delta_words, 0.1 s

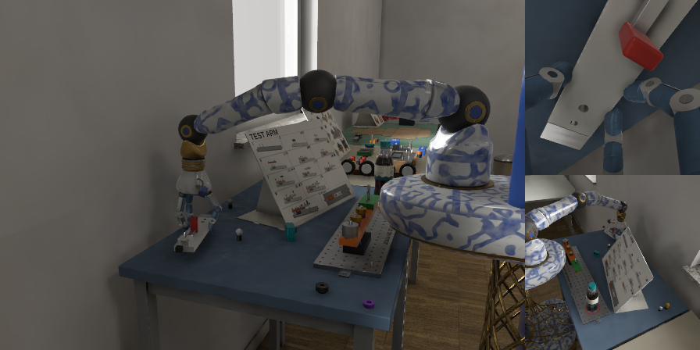R -187 398 1105, -5 100 1, -99 -5 12, 41, tips 0 -46 147, 13 12 144, -19 12 144. Base. Camera 445, 0 24 97, 100 2 0

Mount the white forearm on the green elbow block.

R right 14 up 21 near 3 ccw 6 close 15t500527493i498479494m499486498 B500500500
